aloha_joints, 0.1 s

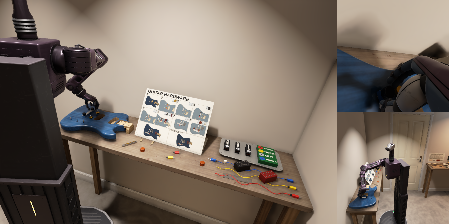R joints 85 -1 -133 81 74 -81 160, 474 -35 83, 0 0 -100, 38 -93 0, 29, tips 12 18 104, 20 60 105, 6 60 106, -9 34 54, -18 33 49. Torso joints 836. Base. Camera -690 -499 657, 90 -4 -44, -1 -100 7
[1.476, -0.013, -2.316, 1.418, 1.288, -1.416, 2.784, 0.37, 0.012, 0.018, 0.104, 0.020, 0.060, 0.105, 0.006, 0.060, 0.106, -0.009, 0.034, 0.054, -0.018, 0.033, 0.049, 0.836, 0.000, 0.000, 0.000]

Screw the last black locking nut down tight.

[1.478, -0.012, -2.318, 1.424, 1.284, -1.413, 2.782, 0.36, 0.013, 0.018, 0.104, 0.020, 0.060, 0.105, 0.006, 0.060, 0.106, -0.009, 0.034, 0.054, -0.018, 0.033, 0.049, 0.836, 0.000, 0.000, 0.000]
